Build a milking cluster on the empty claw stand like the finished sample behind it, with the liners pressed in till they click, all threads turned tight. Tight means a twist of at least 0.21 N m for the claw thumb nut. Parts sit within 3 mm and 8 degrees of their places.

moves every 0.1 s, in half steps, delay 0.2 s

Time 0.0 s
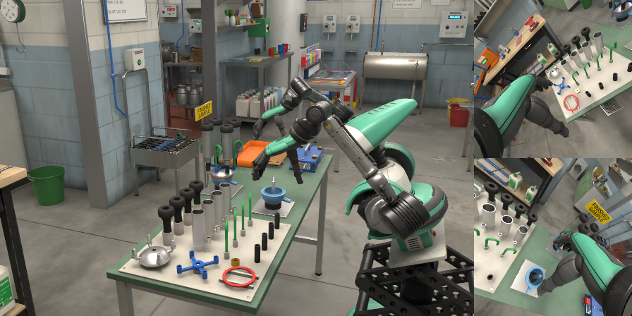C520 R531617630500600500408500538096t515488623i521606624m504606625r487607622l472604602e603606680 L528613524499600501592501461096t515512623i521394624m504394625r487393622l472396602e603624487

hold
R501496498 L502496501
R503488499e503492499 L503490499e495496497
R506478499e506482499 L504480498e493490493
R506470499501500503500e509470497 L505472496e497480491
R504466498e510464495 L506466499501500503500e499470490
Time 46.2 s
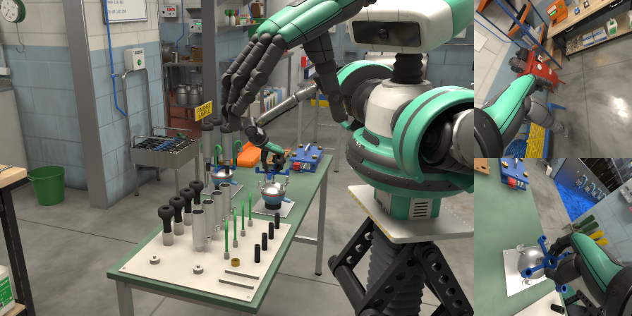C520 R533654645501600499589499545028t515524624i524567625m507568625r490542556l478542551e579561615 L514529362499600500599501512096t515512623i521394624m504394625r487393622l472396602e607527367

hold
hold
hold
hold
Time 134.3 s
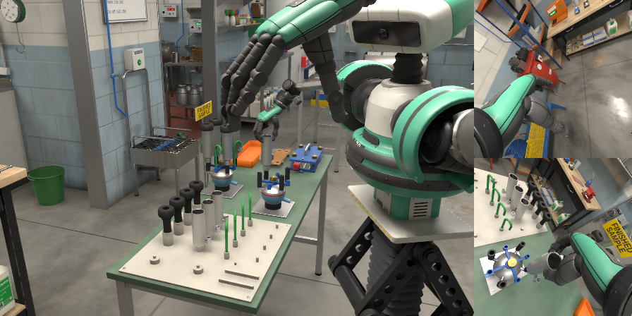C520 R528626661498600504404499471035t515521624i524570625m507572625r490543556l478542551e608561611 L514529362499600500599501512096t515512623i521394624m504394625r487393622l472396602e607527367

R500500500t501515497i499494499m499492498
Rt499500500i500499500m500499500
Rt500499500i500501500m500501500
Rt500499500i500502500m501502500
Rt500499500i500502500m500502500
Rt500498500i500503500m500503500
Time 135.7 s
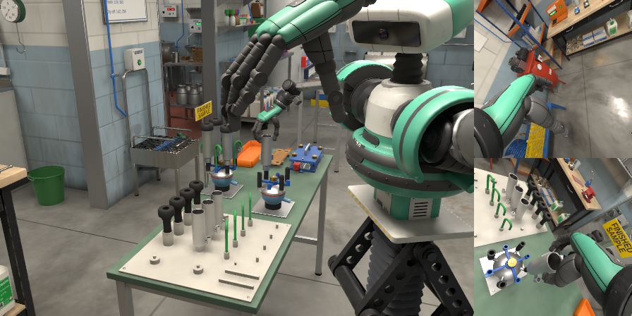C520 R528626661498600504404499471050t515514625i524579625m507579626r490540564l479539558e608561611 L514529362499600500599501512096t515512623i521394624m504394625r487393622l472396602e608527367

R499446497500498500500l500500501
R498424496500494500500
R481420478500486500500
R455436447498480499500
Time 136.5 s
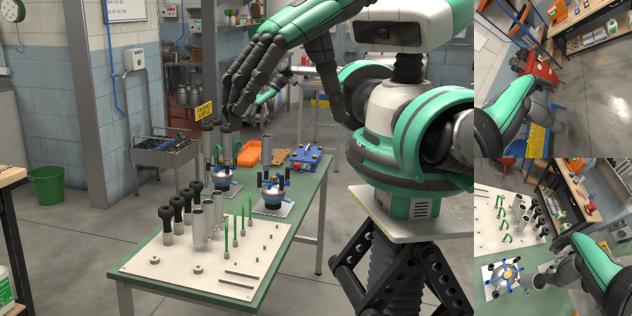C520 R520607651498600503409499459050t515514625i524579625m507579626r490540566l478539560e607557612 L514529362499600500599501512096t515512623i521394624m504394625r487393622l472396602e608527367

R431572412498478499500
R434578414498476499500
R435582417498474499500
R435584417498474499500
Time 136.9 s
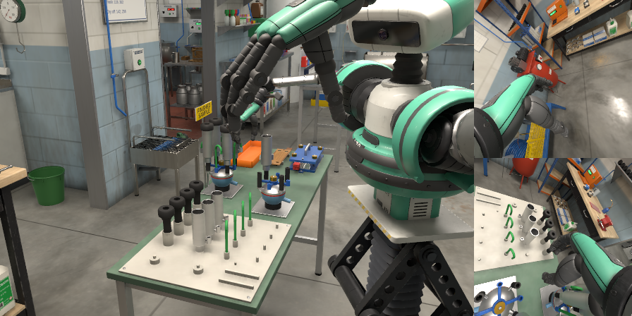C520 R505620632499600502417500444050t515514625i524579625m507579626r490540566l478539560e598559614 L514529362499600500599501512096t515512623i521394624m504394625r487393622l472396602e607527367

R436586418500474500500
R437584421500472500500
R441576429500474500500
R449564439500478500500
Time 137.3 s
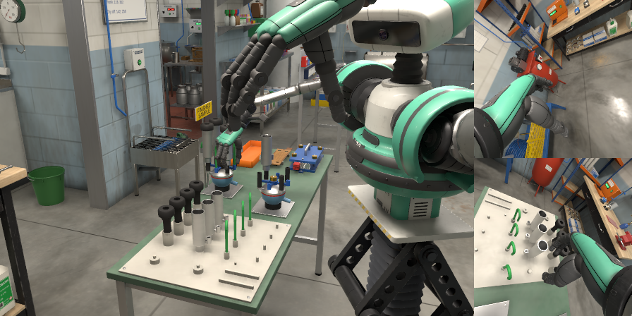C520 R491638614500600501429500429050t515514625i524579625m507579626r490540566l478539560e581561615 L514529362499600500599501512096t515512623i521394624m504394625r487393622l472396602e608527367

R465546458499484502500
R484520480499492502500
hold
hold
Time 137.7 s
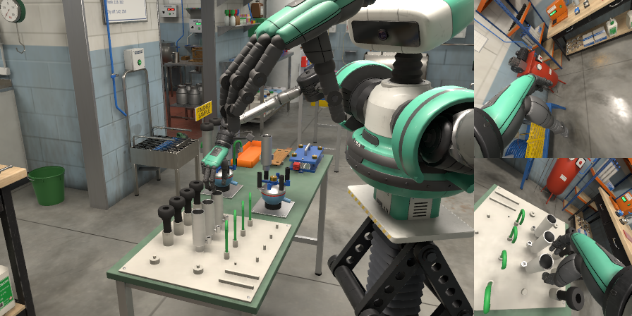C520 R480652601500600500442500419050t515514625i524579625m507579626r490540566l478539560e564565612 L513529362499600500599501512096t515512623i521394624m504394625r487393622l472396602e608527367

R502498501
hold
R498502499
R498510499
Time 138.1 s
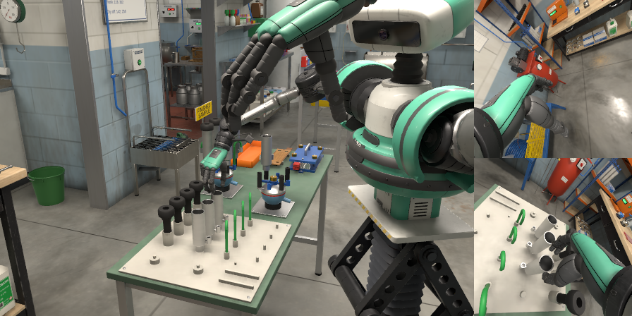C520 R480652601500600500442500418050t515514625i524579625m507579626r490540566l478539560e563565612 L514529362499600500599501512096t515512623i521394624m504394625r487393622l472396602e608527367

R498522499
R500530500
R500532500
R500528500
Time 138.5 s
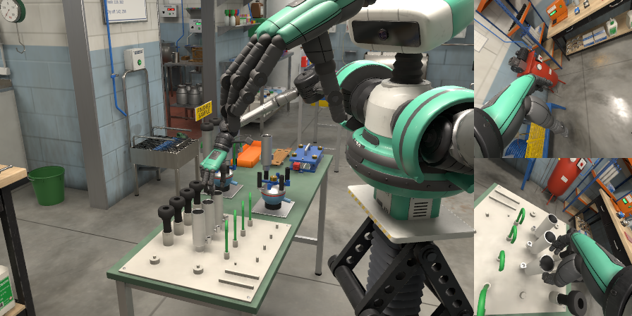C520 R479654601500600500442500418050t515514625i524579625m507579626r490540566l478539560e562565611 L514529362499600500599501512096t515512623i521394624m504394625r487393622l472396602e607527367

R500520500
R500510500
hold
hold
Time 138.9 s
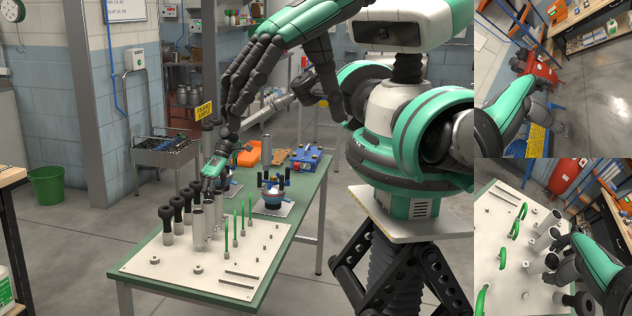C520 R479660601500600500442500418050t515514625i524579625m507579626r490540566l478539560e559567610 L514529362499600500599501512096t515512623i521394624m504394625r487393622l472396602e607527367

Rt500503500i500497500m500496500
Rt500505500i500495500m500494500
Rt500505500i500495500m500494500
Rt500505500i500495500m500494500
Rt500505500i500495500m500494500
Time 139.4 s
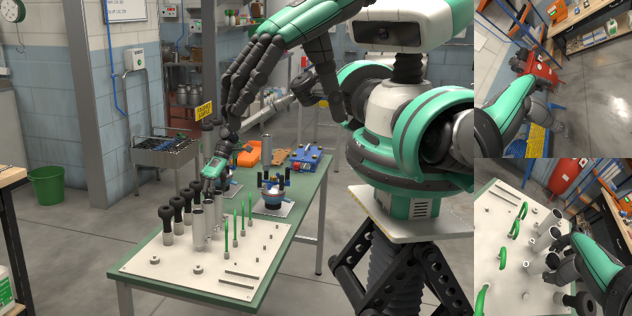C520 R479661601500600500442500418045t515516625i524577625m507576626r490540566l478539560e559568610 L514529362499600500599501512096t515512623i521394624m504394625r487393622l472396602e608527367

Rt500500499i500495500m500499500
Rt500506499i499498500m499496499
Rt501518496i499494498m499491496r500500498l501500498
Rt502528493i499489497m499487495r500500497
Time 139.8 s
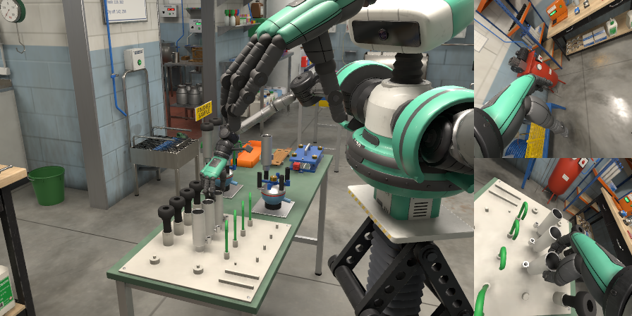C520 R479661601500600500442500418039t515517625i524571626m507571626r490540566l478539560e559568610 L514529362499600500599501512096t515512623i521394624m504394625r487393622l472396602e608527367

Rt502522495i499491497m500490496r500500497l501500497
R501494498i499491498r500500497
R501472498r500500497l501500498
R500442500r500500497l500500498
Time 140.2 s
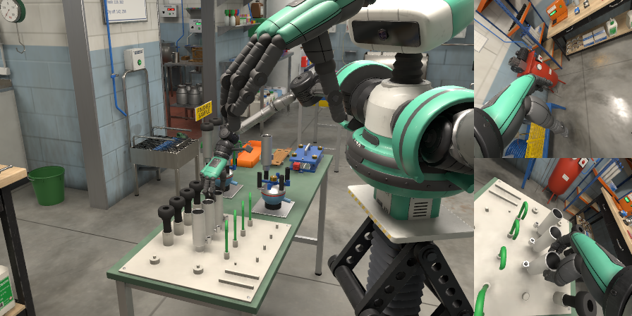C520 R479661601500600500442500418036t515520624i524571625m506570625r490540563l479539557e559568610 L514529362499600500599501512096t515512623i521394624m504394625r487393622l472396602e607527367

R504412505500504500500t501522495i498490498r500500497l500500498
R517394511500506500500t501523494m500489496l500500498
R543398530500510500500t502526493i498488497m500487496r500501497l500501498
R569412547499514497500t502529492i498486497m500486495l500501498
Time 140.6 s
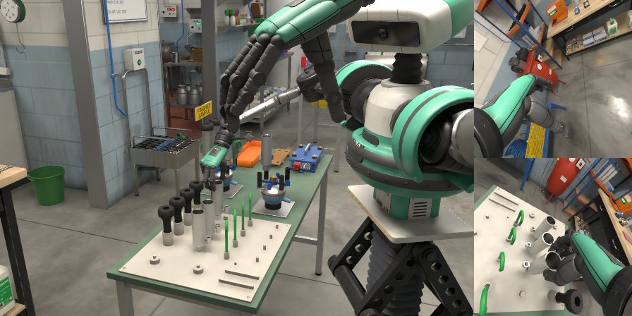C520 R480647601500600500441500419036t515520624i524571625m506570625r490540559l479540554e565564612 L513529362499600500599501512096t515512623i521394624m504394625r487393622l472396602e607527367

R590430560499514497500t502528492e608492510
R598442566498512499500r499501499l500501499e606500502
R601450568498512499500l500501499
R600450567498510499500
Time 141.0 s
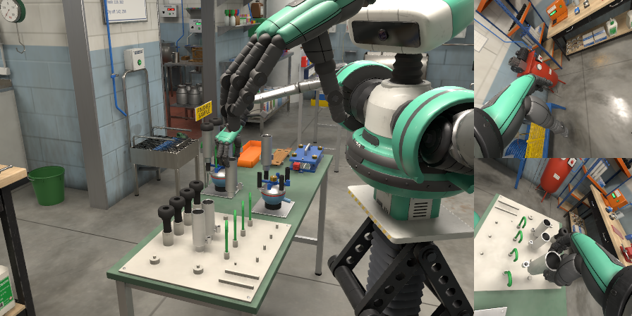C520 R495630612500600501434501425036t515520624i524571625m506571625r490541557l478541552e584561615 L514529362499600500599501512096t515512623i521394624m504394625r487393622l472396602e607527367

R601456568501510498500r500502499
R601458572501510498500
R602468578498512499500
R602478582498512499500
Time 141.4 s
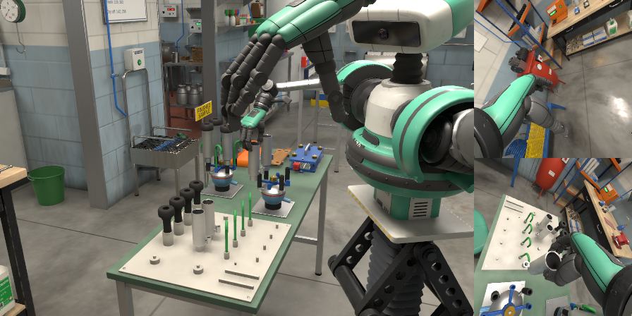C520 R516621626500600501428501430036t515520624i524571625m506571625r490543556l478542551e604560613 L514529362499600500599501512096t515512623i521394624m504394625r487393622l472396602e607527367

R598490585500514500500
R593496584501518498500
R581502574499516497500
R563502557501512498500
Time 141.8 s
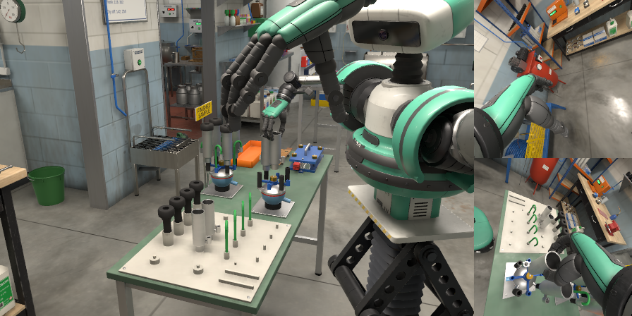C520 R537617643500600501422500438036t515520624i524571625m506571625r490543556l478542551e616559608 L514529362499600500599501512096t515512623i521394624m504394625r487393622l472396602e607527367

R534502532
R511500512
hold
hold
